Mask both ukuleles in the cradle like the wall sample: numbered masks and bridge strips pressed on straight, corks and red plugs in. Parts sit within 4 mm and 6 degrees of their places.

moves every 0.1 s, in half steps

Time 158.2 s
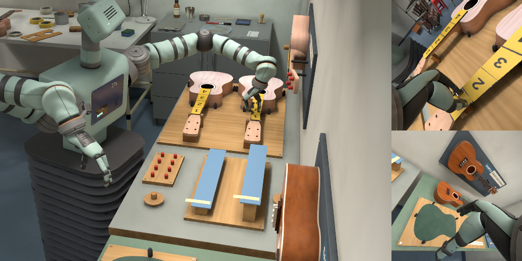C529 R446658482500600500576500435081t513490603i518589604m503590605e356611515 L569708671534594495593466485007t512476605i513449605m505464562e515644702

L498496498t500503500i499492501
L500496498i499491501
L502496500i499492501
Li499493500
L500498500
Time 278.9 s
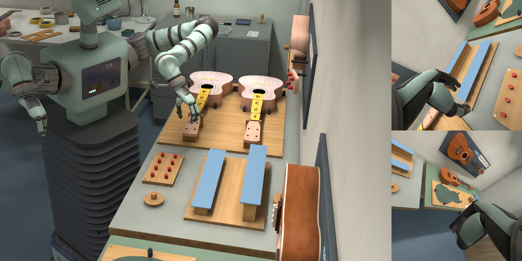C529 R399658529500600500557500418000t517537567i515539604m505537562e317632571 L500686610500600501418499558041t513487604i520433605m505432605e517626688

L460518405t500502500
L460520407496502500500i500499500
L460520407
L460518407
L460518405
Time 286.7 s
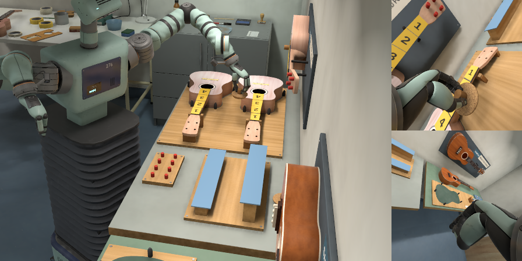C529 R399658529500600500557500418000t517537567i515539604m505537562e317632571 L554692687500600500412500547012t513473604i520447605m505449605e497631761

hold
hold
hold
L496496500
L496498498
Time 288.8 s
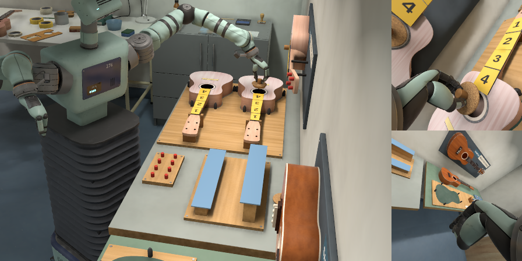C529 R399658529500600500557500418000t517537567i515539604m505537562e317632571 L581700731500600499410500544011t513473604i520447605m505452604e495633763

L500522504
hold
L496498498
hold
hold
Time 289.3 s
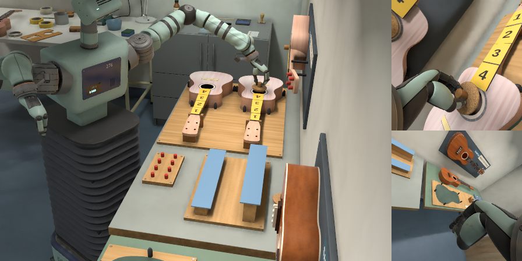C529 R399658529500600500557500418000t517537567i515539604m505537562e317632571 L581703731500600500410500543011t513473604i520447605m505452604e496633762

hold
L498508502
L498518506
L500520504
L498518502
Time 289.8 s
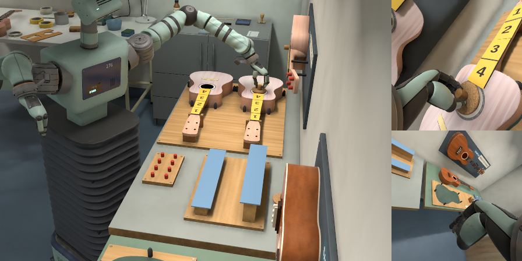C529 R399658529500600500557500418000t517537567i515539604m505537562e317632571 L582707732500600500410500543011t513473604i520447605m505452604e497634761

Lt502485495i498510497m500503499
L498500500
hold
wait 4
L500498500
hold
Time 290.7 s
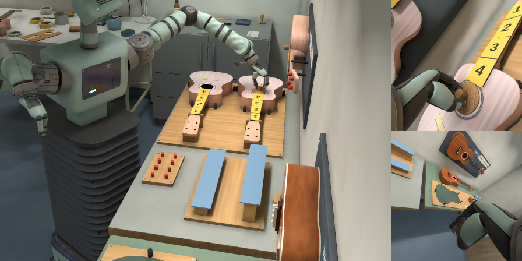C529 R399658529500600500557500418000t517537567i515539604m505537562e317632571 L582708732500600500410500543011t513473604i520447605m505452605e498634761

hold
L498498500
hold
Lt501492498i499505499m500501500
Lt499500500i500501500m500501500
Lt500501500i500499500m500499500
Lt500501500i500498500m500498500
Lt500502500i500498500m500497500
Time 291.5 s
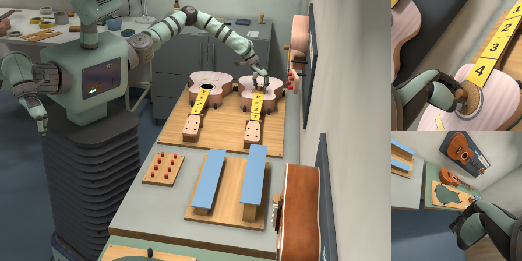C529 R399658529500600500557500418000t517537567i515539604m505537562e317632571 L582708732500600500410500543014t512475605i520446605m505451605e498634761

Lt500502500i500497500m500496500
Lt500508500i500492500m500489500
Lt500512500i500487500m500485501
Li500491500
Lm500493500
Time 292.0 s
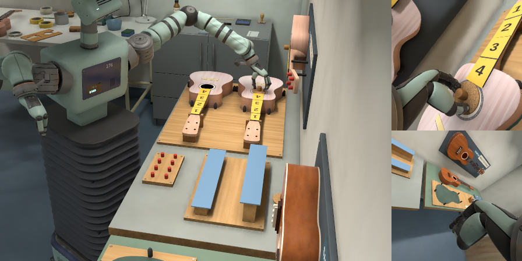C529 R399658529500600500557500418000t517537567i515539604m505537562e317632571 L582709732500600500410500543038t512486605i520434606m505436606e498634761

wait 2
Lm500499500
hold
L498492500
L498484500
L498472498
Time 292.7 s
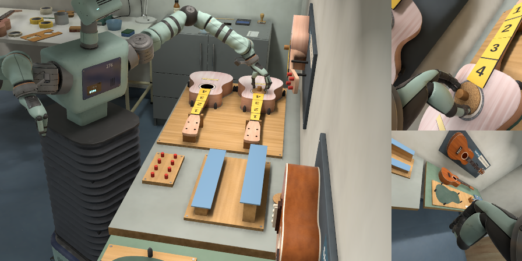C529 R399658529500600500557500418000t517537567i515539604m505537562e317632571 L582707732500600500410500543043t512488605i520433605m505433605e497634761

L496456496
L495446492
L495444486
L495452484
L497466490
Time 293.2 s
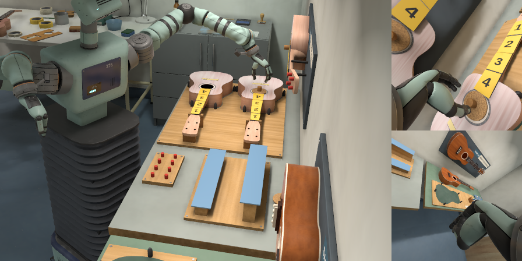C529 R399658529500600500557500418000t517537567i515539604m505537562e317632571 L581695729500600500410500543043t512488605i520433605m505433605e494632763

L498482494
L498492498
hold
hold
B501498501
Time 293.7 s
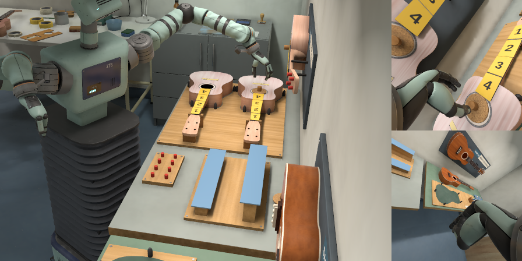C529 R399658529500600500557500418000t517537567i515539604m505537562e317632571 L581693728500600500410500543043t512488605i520433605m505433605e494632763

B504493505
B509485510
B514476514
B519468519
B524462524
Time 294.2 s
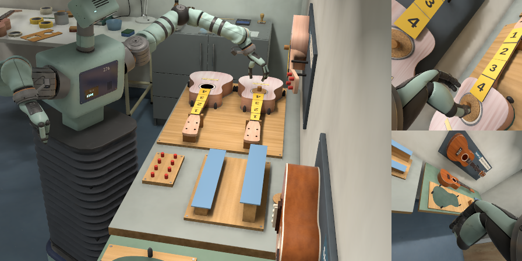C529 R404658516500600500561500421000t517537567i515539604m505537562e319632557 L576693724500600500408500538043t512488605i520433605m505433605e488632756

B528456527
L500498498 B530451530
B533447533
B535445535
B536443536
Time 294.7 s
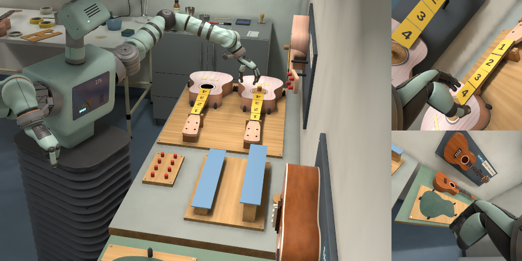C529 R420658485500600500571500429000t517537567i515539604m505537562e330632516 L564693712500600500404500527043t512488605i520433605m505433605e474632734

B536442536
B536443535
B535445534
B533448533
B531452530
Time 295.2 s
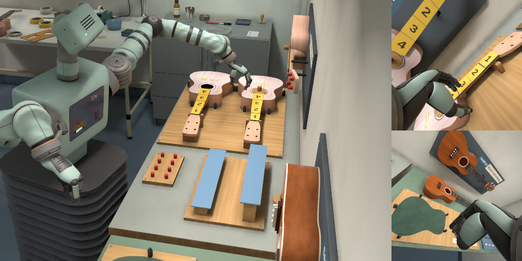C529 R441658453500600501579500439000t517537567i515539604m505537562e348632473 L554693698500600500401500514043t512488605i520433605m505433605e461632708

B527457527
B523463523
B518470519
B514477514
B509485509
